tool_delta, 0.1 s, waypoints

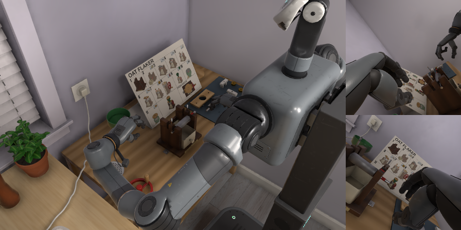R 202 937 990, -34 90 28, -69 -44 57, 42, tips 17 18 123, 26 76 125, 6 76 124, -13 40 66. L -130 845 790, 33 74 59, -36 67 -65, 20, tips 17 -28 123, 25 -65 125, 6 -65 124, -13 -40 66. Base. Camera 1090, 0 69 72, 100 0 0

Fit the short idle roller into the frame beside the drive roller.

R473501509497499500499t500500500i500500500m500500500r500500499 L500499501500500500501t499500500i500500500m500500500r500499499 B500500499
